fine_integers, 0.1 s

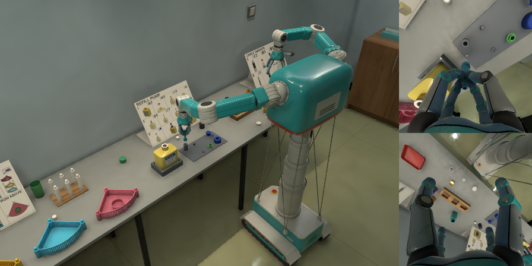R 360 -133 382, 0 1 -100, 0 100 1, 126, tips 0 -73 123, 72 0 123, 0 72 123, -72 0 123. L 415 540 170, 0 1 -100, 19 -98 -1, 7, tips 0 10 123, 10 0 123, 0 -11 123, -10 0 123. Base. Camera -982 1430 1396, 65 -47 -60, -60 -80 -3
36013,-13328,38198,-9,-31385,-168,12610,0,-7258,12321,7239,0,12327,0,7240,12327,-7240,0,12327,41474,54014,16975,-31187,-3049,-88,743,0,970,12313,1048,0,12290,0,-1113,12318,-1047,0,12298,0,0,0

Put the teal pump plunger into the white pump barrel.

36017,-13339,38197,-10,-31391,-167,12610,0,-7253,12323,7235,0,12329,0,7235,12329,-7235,0,12329,40951,58776,19569,-31171,-3048,-63,0,0,417,12021,215,0,11843,0,-306,11912,-229,0,11856,-1,0,1
